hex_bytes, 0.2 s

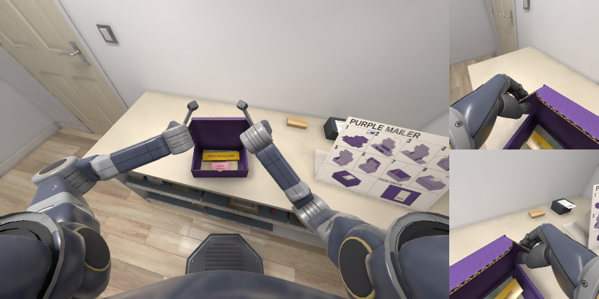R 110 468 433, -31 82 48, 84 0 54, 0, tips 16 40 124, 25 53 126, 5 52 124, -12 51 121, -28 51 110. L -152 468 428, 30 82 49, 86 0 -52, 0, tips 16 -40 124, 23 -53 125, 5 -52 125, -12 -50 121, -27 -50 110. Base. Head 0 54. Camera 651, 0 81 59, 100 0 0

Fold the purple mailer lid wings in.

7EB7C47E38188067D2FFF7EB72485482789183B7FF8408147FC84481C80081A8007E98447EA7ED7FF822FFF7F98E085384476A8427FF7BD8167FC7CA8118017EB800800800800800800
